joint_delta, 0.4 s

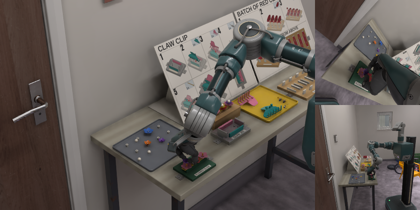R joints 99 2 -114 100 72 -89 110, 462 80 42, -19 -21 -96, 96 -26 -13, 4, tips 18 32 107, 18 60 108, 7 43 69, -10 41 61, -22 40 55. Torso joints 630. Camera -207 1178 1056, 49 -69 -53, -82 -57 -2

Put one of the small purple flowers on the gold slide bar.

R500489492502490492510497t500501499i500498499m500500500r500500500l500500500
